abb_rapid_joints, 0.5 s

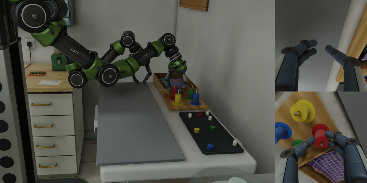R joints -24 43 73 -30 -92 -133, 687 1 75, -4 2 -100, -86 50 5, 22, tips 0 -21 145, 12 17 147, -12 18 147. L joints -15 14 123 -10 -97 -169, 530 122 80, 0 0 -100, 100 1 0, 19, tips 0 18 145, 12 -17 146, -12 -17 146. Torso joints 548. Base. Camera 342 -1245 513, 12 93 -34, 99 -12 2
T_ROB_R: MoveAbsJ [-24.5,42.7,73.0,-29.6,-91.7,-132.6], vmax, fine, tool0;
T_ROB_R: g_MoveTo 21.6;
T_ROB_R: Set_thumb [0.0,-21.2,145.3];
T_ROB_R: Set_index [11.5,17.2,146.7];
T_ROB_R: Set_middle [-11.5,17.9,146.6];
T_ROB_L: MoveAbsJ [-14.9,13.5,122.7,-10.1,-96.9,-169.2], vmax, fine, tool0;
T_ROB_L: g_MoveTo 18.6;
T_ROB_L: Set_thumb [0.0,18.4,145.0];
T_ROB_L: Set_index [11.5,-17.3,146.1];
T_ROB_L: Set_middle [-11.5,-17.3,146.1];
Set_torso [547.5];
Set_base [0.0,0.0,0.0];

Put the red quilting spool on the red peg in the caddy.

T_ROB_R: MoveAbsJ [-24.5,42.0,72.1,-29.6,-90.3,-131.8], vmax, fine, tool0;
T_ROB_R: g_MoveTo 7.0;
T_ROB_R: Set_thumb [0.0,-15.9,144.1];
T_ROB_R: Set_index [11.5,13.6,145.6];
T_ROB_R: Set_middle [-11.5,12.8,145.0];
T_ROB_L: g_MoveTo 19.2;
T_ROB_L: Set_thumb [0.0,18.5,145.0];
T_ROB_L: Set_middle [-11.5,-17.3,146.0];
